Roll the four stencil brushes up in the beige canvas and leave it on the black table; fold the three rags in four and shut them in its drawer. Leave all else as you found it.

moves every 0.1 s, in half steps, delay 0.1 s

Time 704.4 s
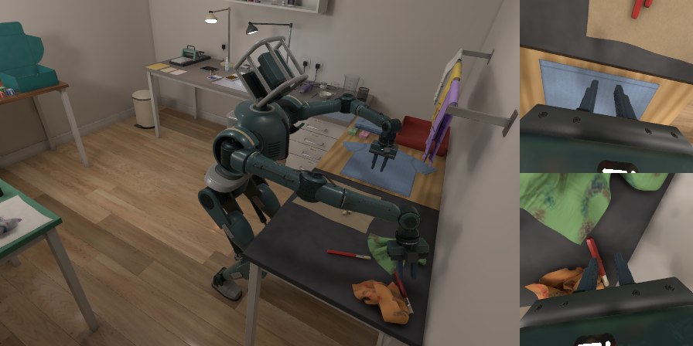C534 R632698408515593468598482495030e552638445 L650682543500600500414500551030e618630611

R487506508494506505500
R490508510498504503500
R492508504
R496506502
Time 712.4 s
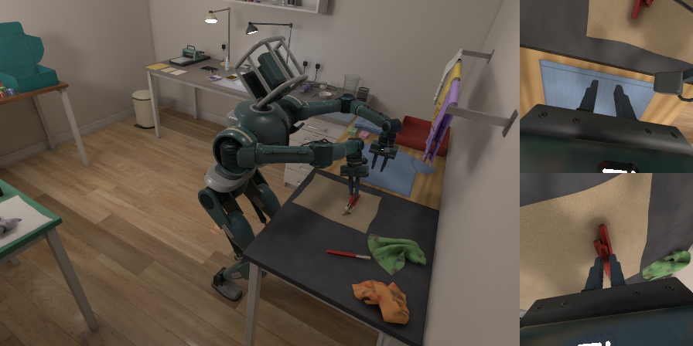C534 R617697512512588453580464453013e564629481 L650682543500600500414500551030e618630611

R500504497488500482500
R500504500491500486500
R500502500494500491500
hold
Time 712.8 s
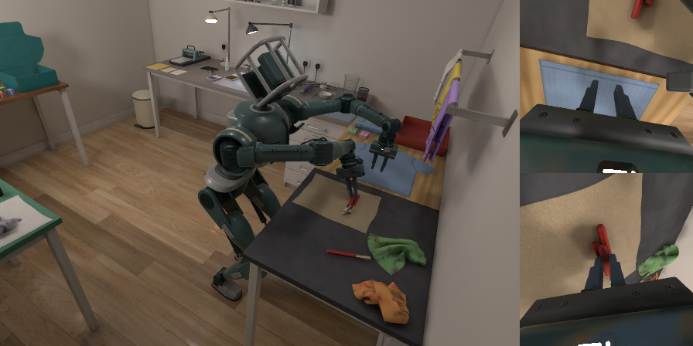C534 R617698511522582447575451456013e564628482 L650682543500600500414500551030e618630611

hold
hold
R498500499
R496502502498498499500
R496502502498496499500
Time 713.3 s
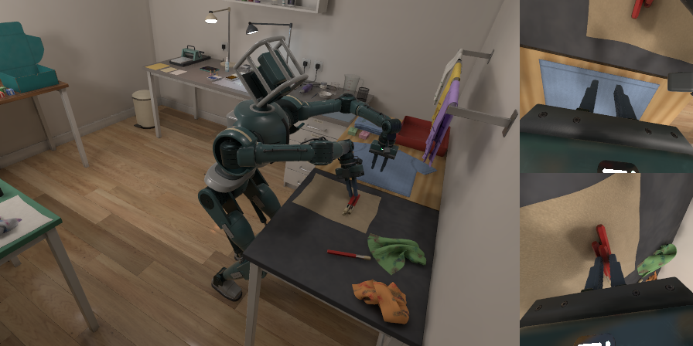C534 R617698511523581447575450456013e564628482 L650682543500600500414500551030e618630611

hold
R500502500
hold
R500502500
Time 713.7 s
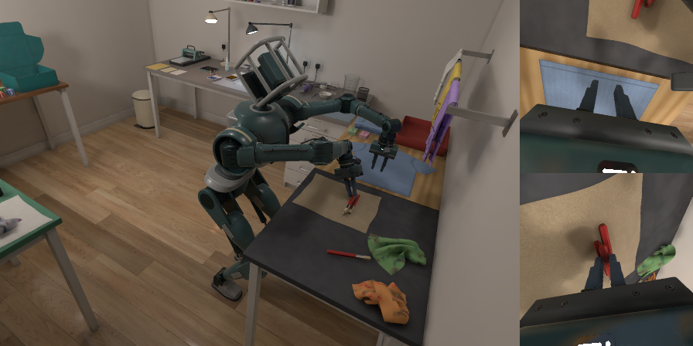C534 R616699512524581447575450458013e564628482 L650682543500600500414500551030e618630611

R500502500
R500504500
hold
R500500500
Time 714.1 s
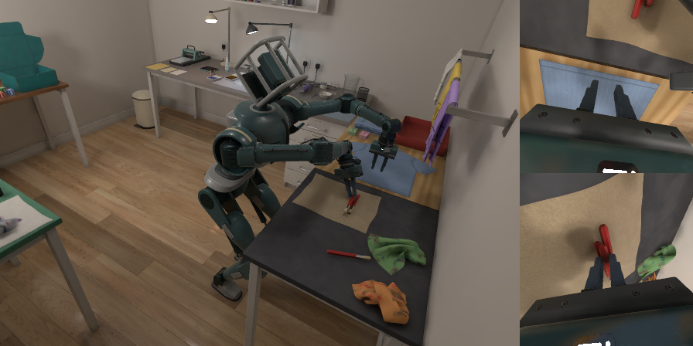C534 R616699511525581446575449458013e564628482 L650682543500600500414500551030e618630611

hold
hold
hold
hold
hold
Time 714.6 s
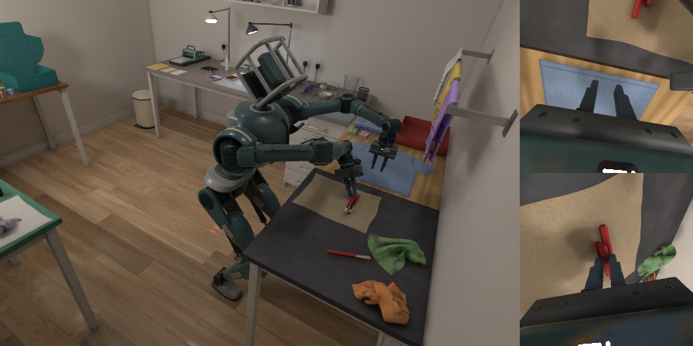C534 R616699512524581447575450458013e564628482 L650682543500600500414500551030e618630611

R500500500500500500510
R500500500500500500508
hold
hold
hold
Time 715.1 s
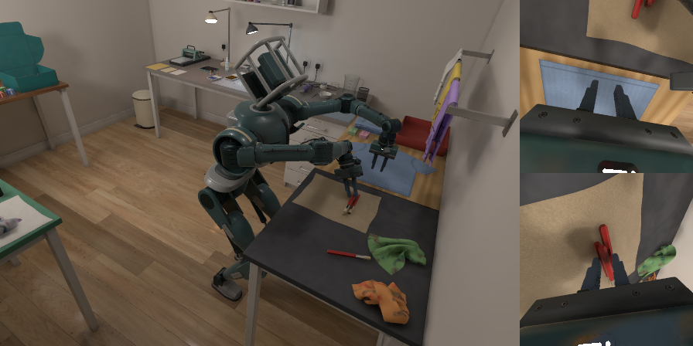C534 R616699512524581447575450458021e564628482 L650682543500600500414500551030e618630611

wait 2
R498496503
R495490506
R495480511
R495474514
R496482509
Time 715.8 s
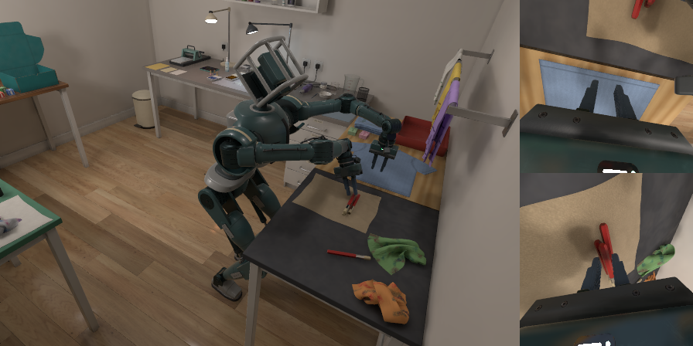C534 R615696513524581446575449458021e564626483 L650682543500600500414500551030e618630611

hold
hold
R500498497
R493492493506506502500
R487484488515510503500
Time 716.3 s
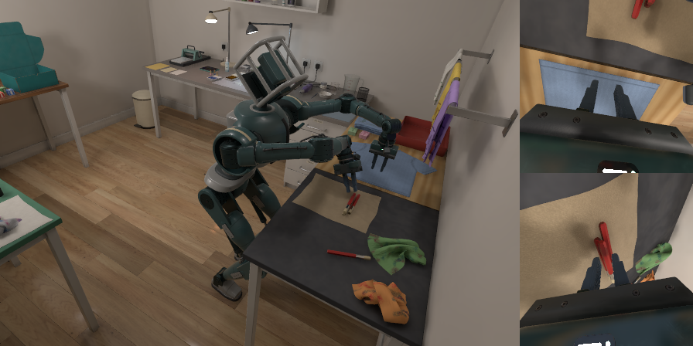C534 R614694513523582447575451456021e563625482 L650682543500600500414500551030e618630611

R478476479521516505500
R472474470524520508500
R471478465527520507500
R472484460525520506515
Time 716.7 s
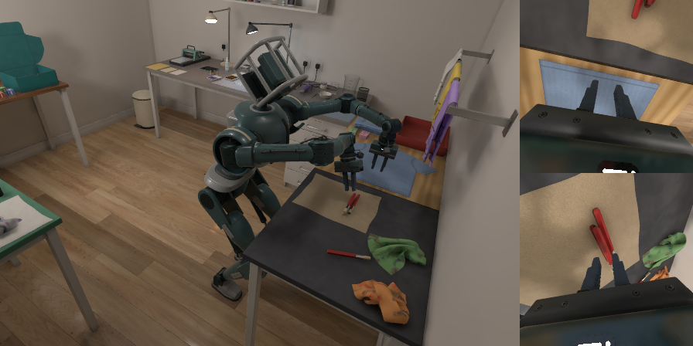C534 R610689508514590458571461441021e560622468 L650682543500600500414500551030e618630611

R471492452520524502500
R468498442517530500500
R465502433514532501500
R464502427513530499500
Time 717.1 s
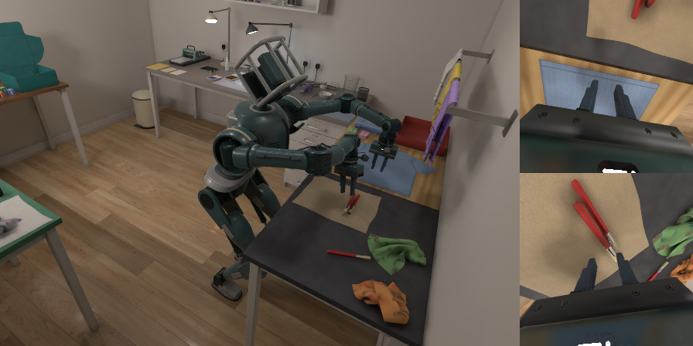C534 R603688497506595471557473423036e554622451 L650682543500600500414500551030e618630611

R463502422514530498500
R462502416514530498500
R461502413513530499500
R461504413513528499500
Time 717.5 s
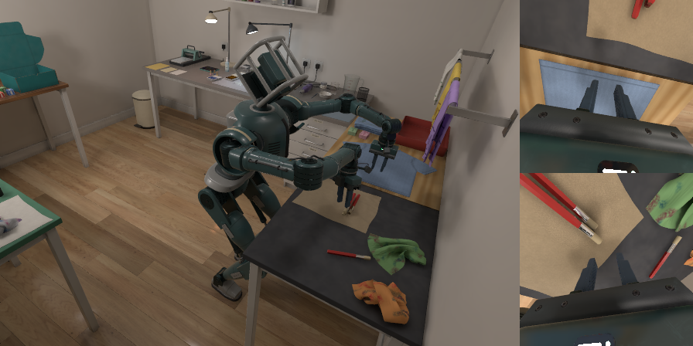C534 R594688477501598481535482408036e541624434 L650682543500600500414500551030e618630611

R463504414511528498500
R463504414511528498500
R463504414513528499500
R465504415514530498500
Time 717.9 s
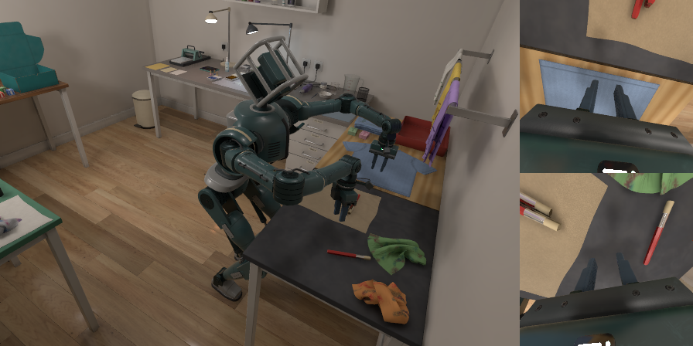C534 R586689460500599489517489402036e524627420 L650682543500600500414500551030e618630611

R468506418514530498500
R469510423513530499500e434510472
R475522432508526499500e445508480
R481532444503520500500
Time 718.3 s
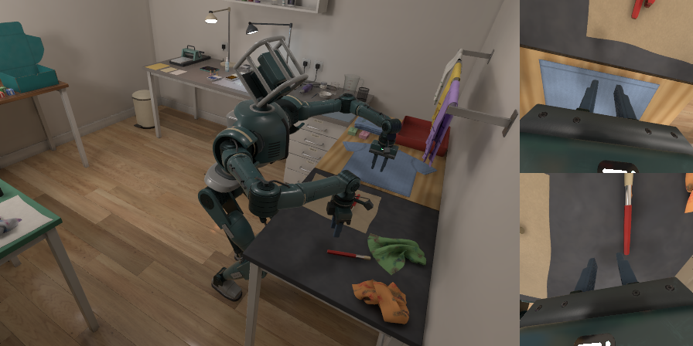C534 R579692441500600500492500400036e509629414 L650682543500600500414500551030e618630611

R488536459500514500500
R494530474500510500500
R497518488
hold
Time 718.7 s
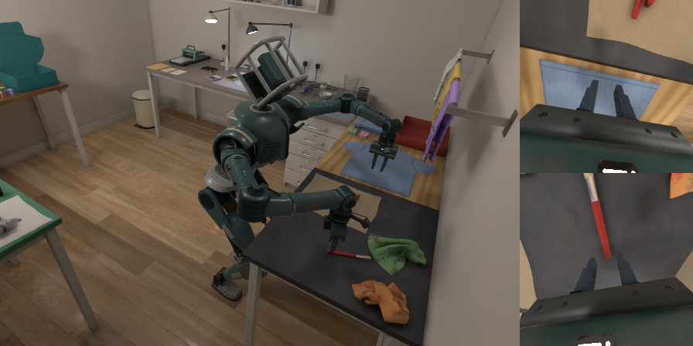C534 R577698435500600500484500401036e506632413 L650682543500600500414500551030e618630611

R500500500
hold
hold
R500504500
R502508501
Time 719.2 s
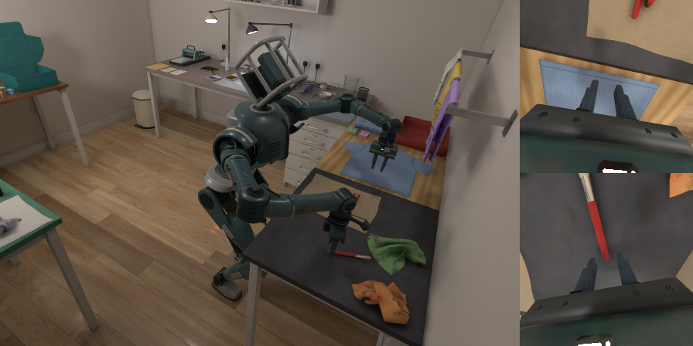C534 R577698435500600500484500401036e506632413 L650682543500600500414500551030e618630611

R502512501
R502512501
R502510501
R500510503
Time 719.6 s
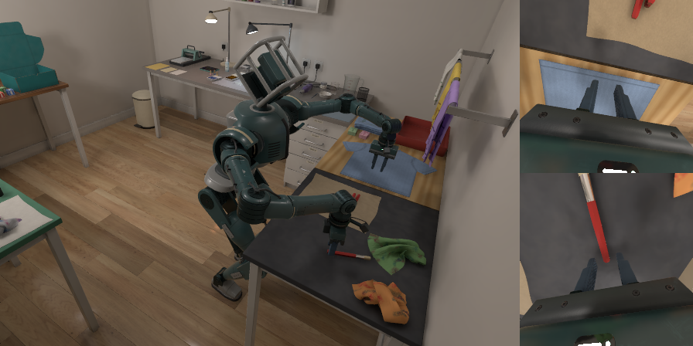C534 R577701435500600500484500401036e506633413 L650682543500600500414500551030e618630611

R499510502
R500510500
R501510498
R500510500
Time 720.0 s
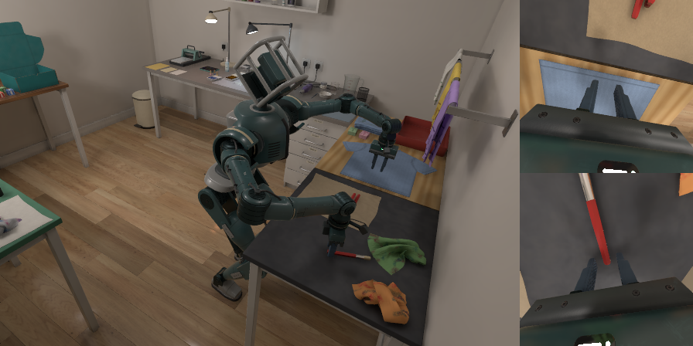C534 R577703435500600500484500401036e507634413 L650682543500600500414500551030e618630611

R500508500
hold
R500504500
hold
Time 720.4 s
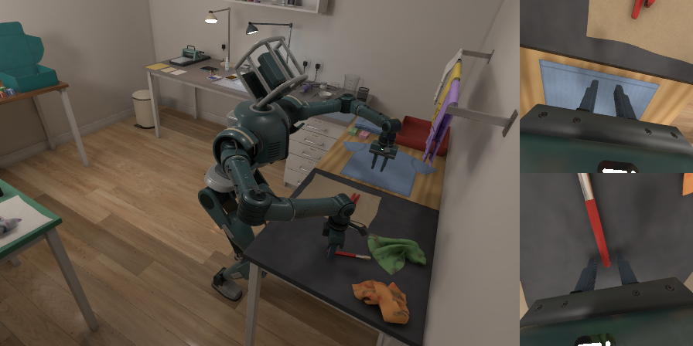C534 R577704435500600500484500401036e507635413 L650682543500600500414500551030e618630611

R500504500
hold
R500504500
hold
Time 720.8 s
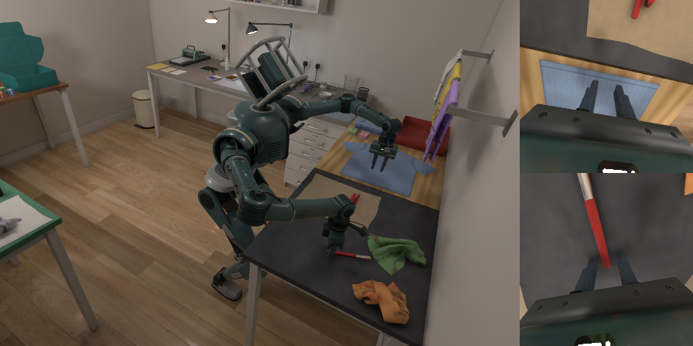C534 R577705436500600500484500401036e507635413 L650682543500600500414500551030e618630611

R500502500
R500502500
R500504500
R500506500
R500500500
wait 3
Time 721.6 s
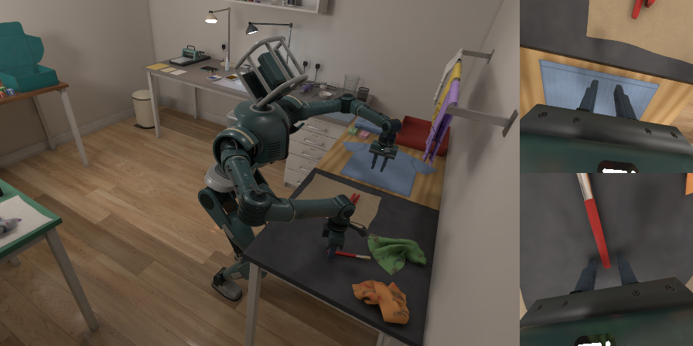C534 R577705436500600500484500401036e507635413 L650682543500600500414500551030e618630611

hold
hold
R500500500500500500464
hold
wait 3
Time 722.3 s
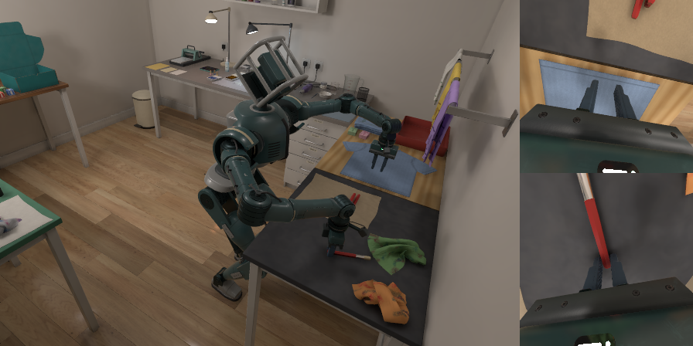C534 R577705436500600500484500401015e507635413 L650682543500600500414500551030e618630611

hold
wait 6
R500476503500504500500
R503452507500512500500 L501500498499500502500
R506442512498520499500 L503500500496500502500
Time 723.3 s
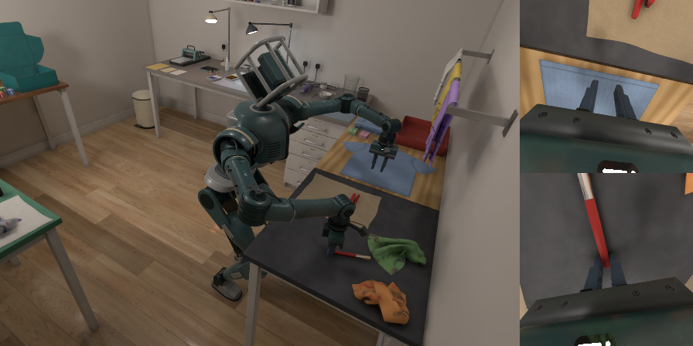C534 R577700436500600500480500402015e507633413 L650682543500600500414500551030e618630611

R510448517500528500500 L503502500
R512466524500532500500 L503502500497500500500
R516482526500532500500 L503502500496500502500
R518490533500532500500 L503502500
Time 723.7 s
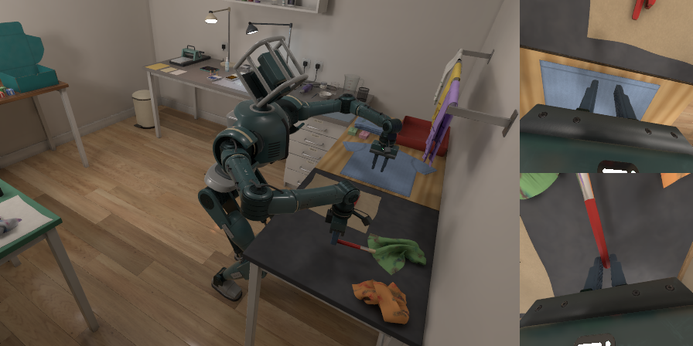C534 R580692440500600499461500408015e510630414 L650682543499600497414500551030e618630612

R522490535500534500500 L503502500499500502500
R524492539500534500500 L504502498496500502500
R526492543500534500500
R528492547501534498500 L503502500498500503500
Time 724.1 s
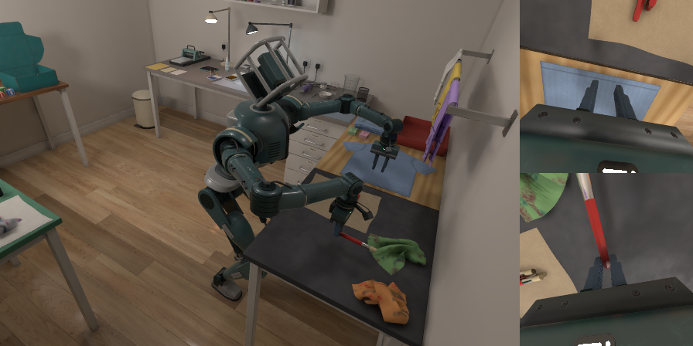C534 R584690448500600499439499421015e518629417 L651682543497600495414500551030e618631612

R528494550501534498500e539486521 L503500500498500503500
R530496551500534500500 L503500500497500500500
R530496554500532500500 L503502500497500500500
R530498554501532498500 L502502497496500502500
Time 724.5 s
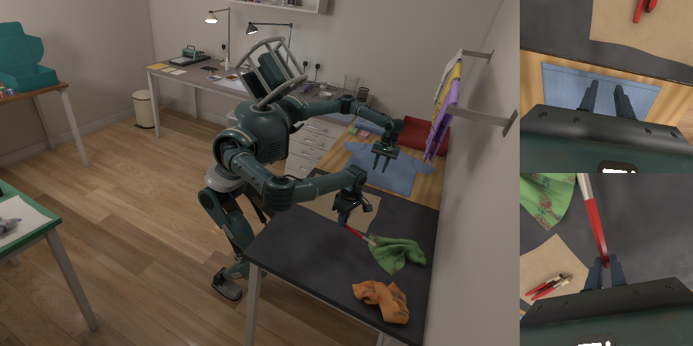C534 R591689459500600499421499439015e527627422 L652682543496600493414500551030e618632612

R530498554501534498500 L502500497496500502500
R532498555500534500500 L503500500
R532498558500534500500 L504502501496500502500
R532500555501534498500
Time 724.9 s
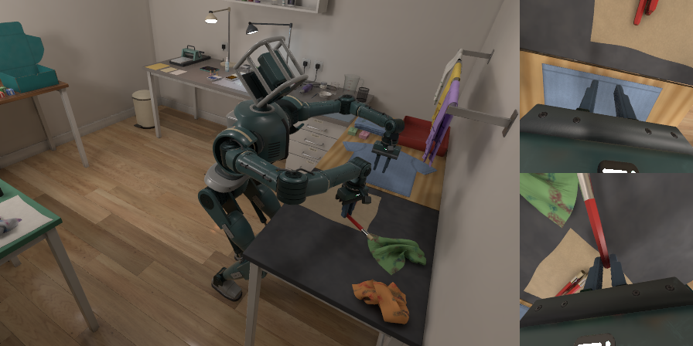C534 R599689473500600499407500464015e537626430 L652683542495599490414500551030e618632612

R532500555501534498500 L503502500498500503500
R532500555500534500500 L501502498498500503500
R532500558500534500500 L503502500497500500500
R536500560501532498500 L504502501497500500500
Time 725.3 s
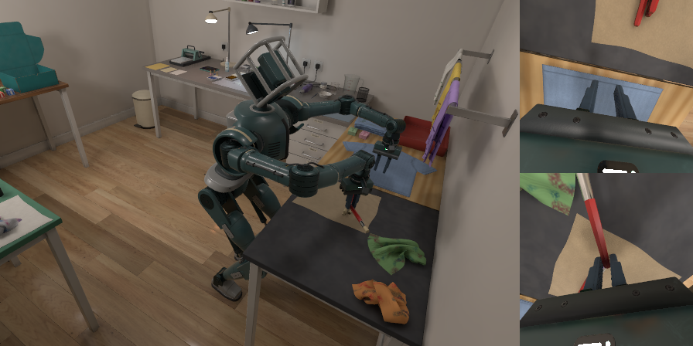C534 R606689485500600499401500489015e547626439 L653683542493599488414500551030e618633612

R538502564501532498500 L503500500496500502500
R538504567500534500500 L503502500
R540504568500534500500 L503502500496500502500
R539504565501534498500
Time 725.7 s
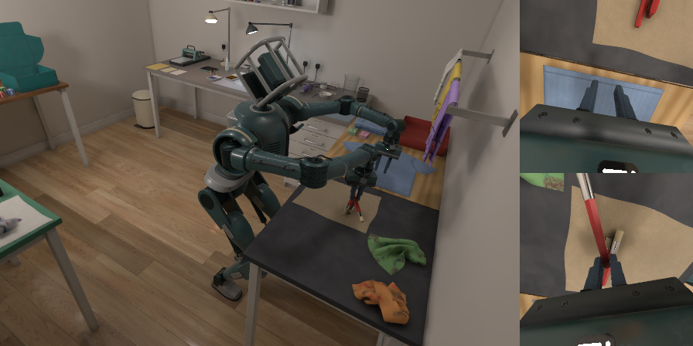C534 R614689500500600499401500514015e556627453 L654684542492599486414500551030e618633613

R539504562501534498500 L504500498496500502500
R536506560501532498500
R534510556500532500500 L503502500499500502500
R528520547500528500500 L503502500499500502500
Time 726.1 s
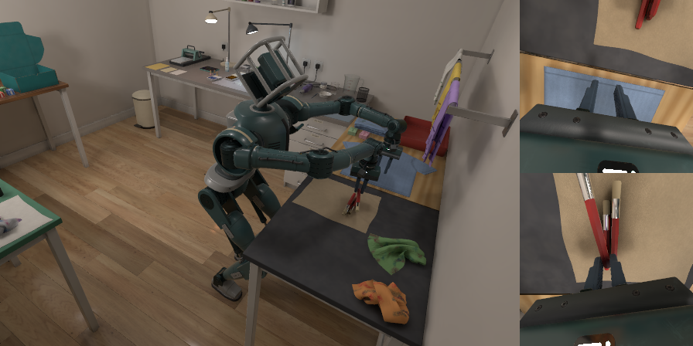C534 R622691513500600499408500539015e562629469 L654684542490598484414500551030e618634613

R522530538501522498500 L503502500496500502500
R516534526501514498500 L501500498
R511534515500508500500
R505520506
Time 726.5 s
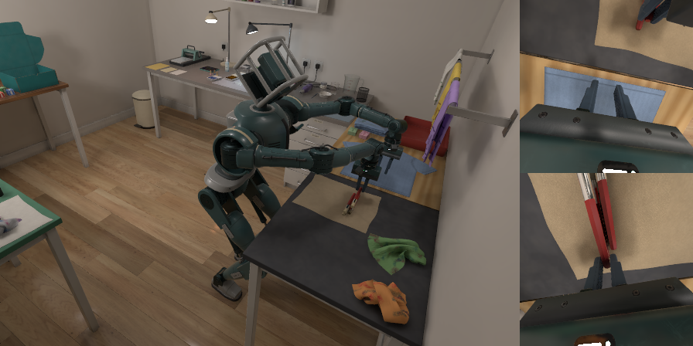C534 R626698519500600500413500550015e564634478 L655684541490598482414500551030e618634613

hold
R500500500 L500500500
hold
hold
R500500497500502500500
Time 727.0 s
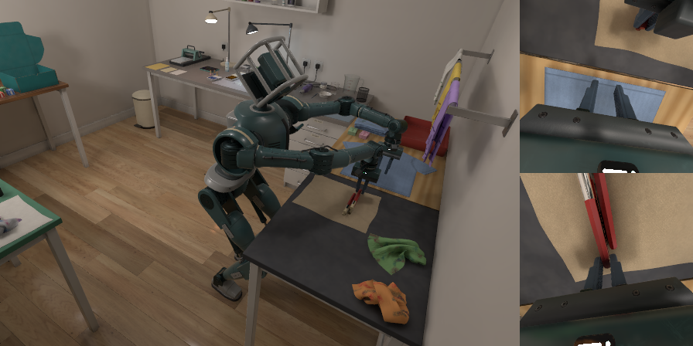C534 R626698519500600500413500550015e564634478 L655684541490598482414500551030e618634613

R500502493500504500500
R502504494
R501506498
R500506500
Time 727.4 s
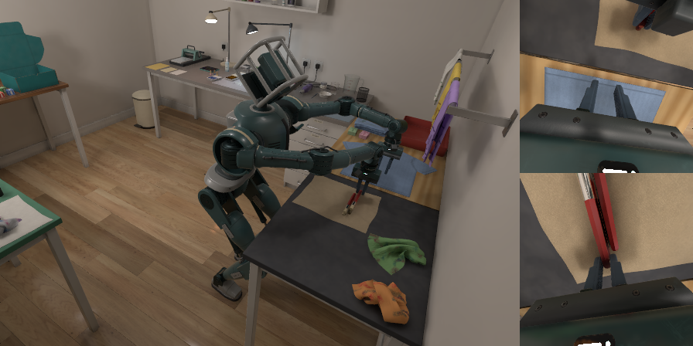C534 R626699519500600500414500551015e564635477 L655684541490598482414500551030e618634613

R500506500
R500506500
R500504500
R500502500
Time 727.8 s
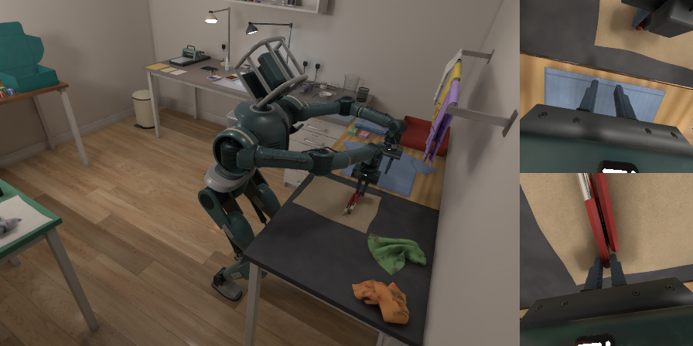C534 R626700519500600500414500551015e564635478 L655684541490598482414500551030e618634613

R500502500
R500504500
hold
R500502500
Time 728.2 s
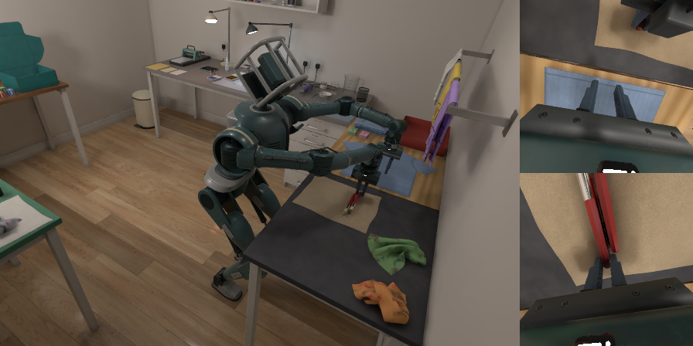C534 R626701519500600500414500551015e564636478 L655684541490598482414500551030e618634613

hold
R500502500
R500502500
R500502500
R500500500
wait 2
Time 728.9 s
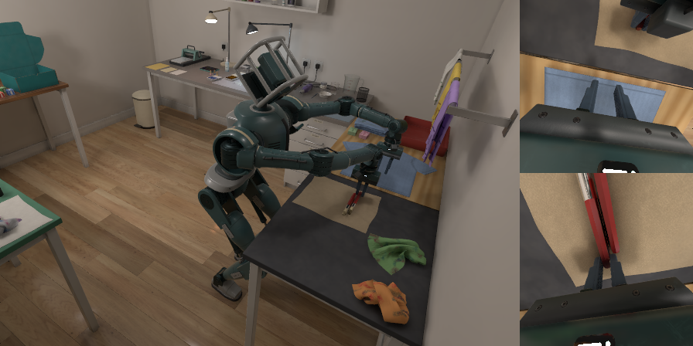C534 R626701519500600500414500551015e564636478 L655684541490598482414500551030e618634613

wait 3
R497500500
R497498500502502501500
R499498502
hold
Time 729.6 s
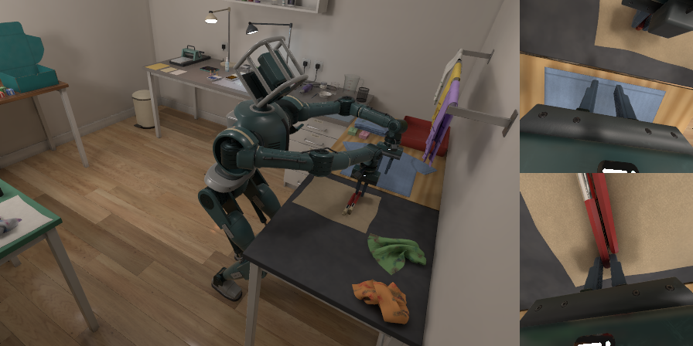C534 R626701519500600500415499552015e564636477 L655684541490598482414500551030e618634613

R499502502
hold
hold
hold
R501500498500500500510
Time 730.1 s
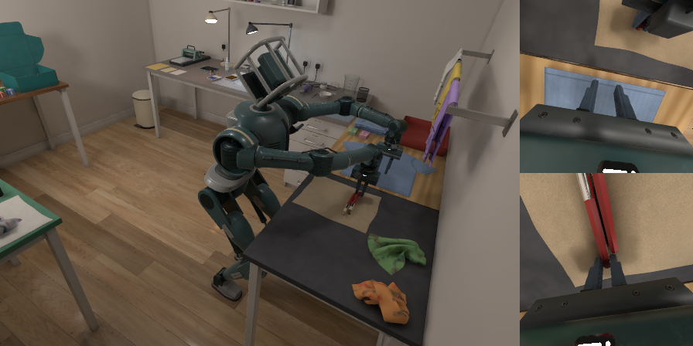C534 R626701519499600500415499552015e564636477 L655684541490598482414500551030e618634613

R500500500500500500506
hold
R500500500
hold
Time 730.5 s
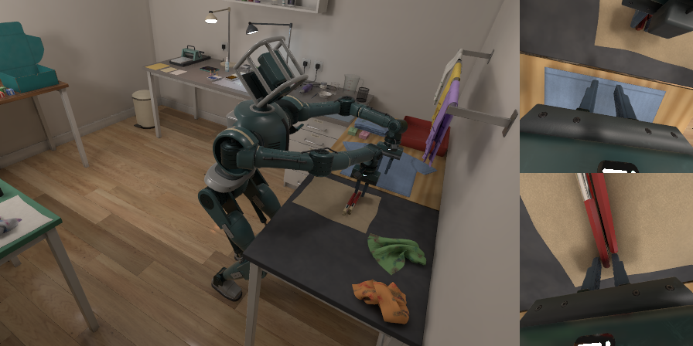C534 R626701519499600500415499552021e564636477 L655684541490598482414500551030e618634613

hold
R500498500
R500492500
R500480503
R502468504
R502470504
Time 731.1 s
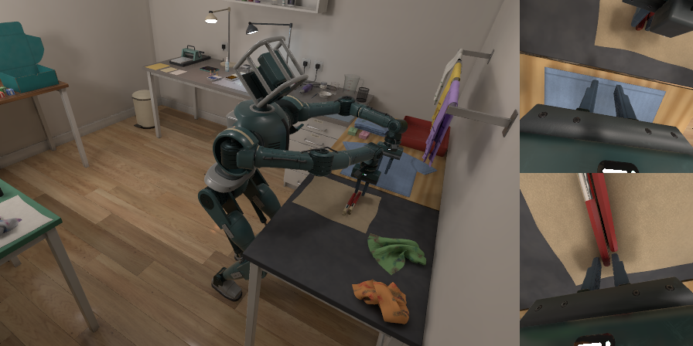C534 R626697519499600500415499552021e564634478 L655684541490598482414500551030e618634613

R500484503
hold
hold
R507486483502498497509 L500508483
